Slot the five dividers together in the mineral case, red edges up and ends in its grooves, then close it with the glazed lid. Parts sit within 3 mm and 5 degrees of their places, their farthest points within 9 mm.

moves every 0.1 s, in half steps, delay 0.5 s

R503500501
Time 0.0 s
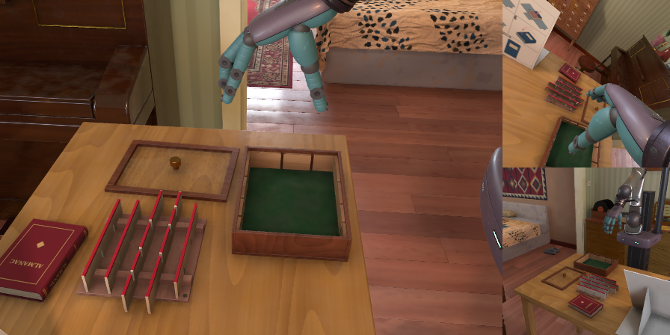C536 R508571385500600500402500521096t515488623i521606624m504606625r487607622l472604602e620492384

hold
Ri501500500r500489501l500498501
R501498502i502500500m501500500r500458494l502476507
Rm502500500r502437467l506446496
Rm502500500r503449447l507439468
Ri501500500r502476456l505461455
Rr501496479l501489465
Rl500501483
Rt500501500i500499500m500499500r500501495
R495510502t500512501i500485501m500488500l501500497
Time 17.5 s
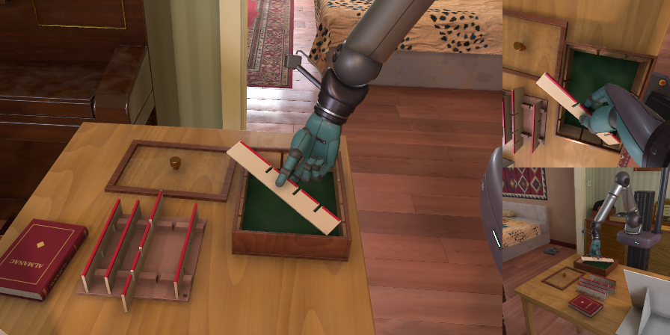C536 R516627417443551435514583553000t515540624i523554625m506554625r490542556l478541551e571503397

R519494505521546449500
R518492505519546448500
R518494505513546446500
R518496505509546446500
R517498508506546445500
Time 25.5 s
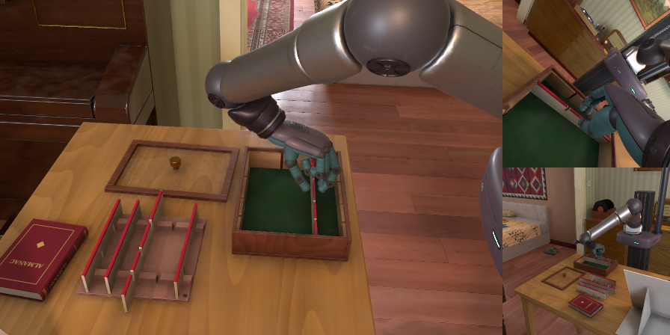C536 R530632421518597483598481498014t515533624i524561625m507562625r490541562l479539557e537541368

R443498475502426505500
R442498473502424505500
R443498475501426506500
R445500474500426504500
R447500473500426504500
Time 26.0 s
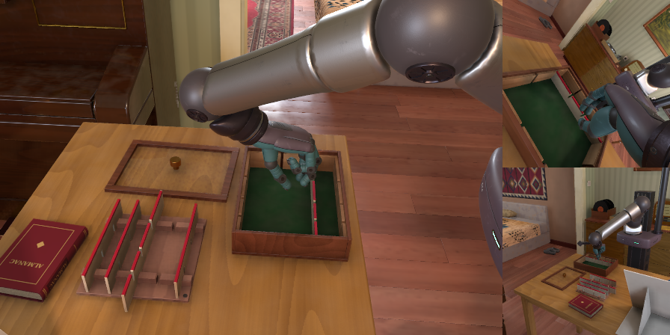C536 R520628417521598494590483541014t515533624i524561625m507562625r490540565l479539559e542537357

R445500474501426506500
R445498474499424507500
R446498476498426505500
R446498476498426505500
R446498476498426505500
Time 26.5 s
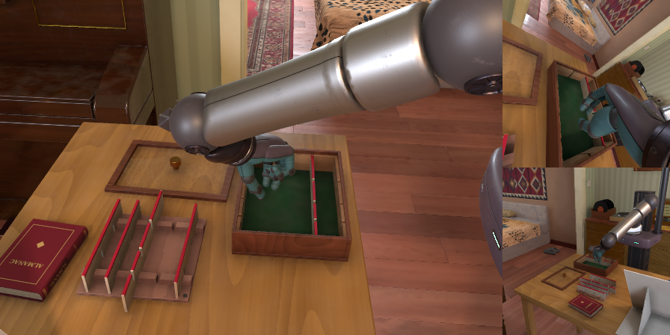C536 R507628412518598505556485582014t515533624i524561625m507562625r490540566l479539559e549534346

R447498475496426506500
R447498475495424504500
R446498478495426504500
R444498477495426504500
R445500478495426502500
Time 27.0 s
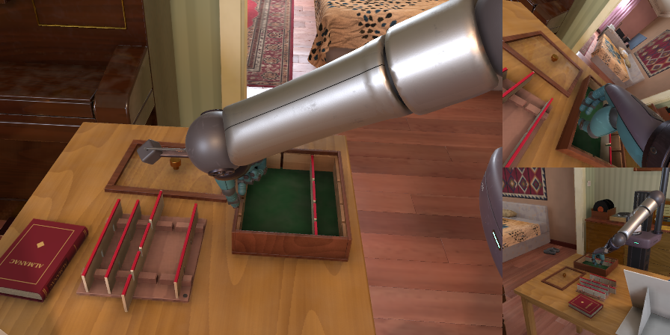C536 R495628406509599512505488599014t515533624i524561625m507561625r490540566l479539559e556530341

R445498478495426502500
R446498478495426502500
R446498478495426502500
R445498478494424501500
R443498479494424501500
